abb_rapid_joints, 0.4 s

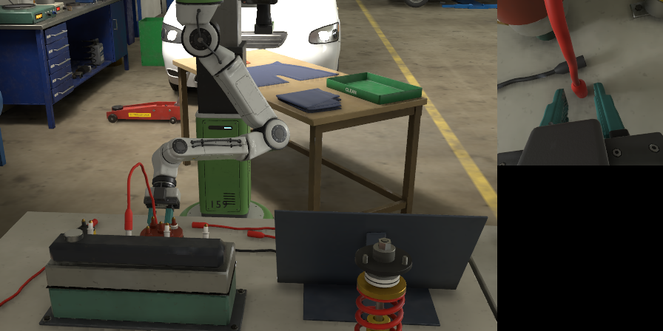R joints -97 38 141 132 14 -73 -57, 650 -85 795, 70 1 -71, 1 -100 0, 36. Torso joints 483. Base. Camera 2138 318 1578, -93 -9 -36, -9 100 -1
MoveAbsJ [-97.4,38.2,141.2,131.5,13.6,-73.5,-57.3], vmax, fine, tool0;
g_MoveTo 35.6;
Set_torso [483.3];
Set_base [0.0,0.0,0.0];

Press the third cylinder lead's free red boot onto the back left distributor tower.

MoveAbsJ [-96.8,37.6,140.2,129.3,13.7,-71.5,-57.4], vmax, fine, tool0;
g_MoveTo 0.0;
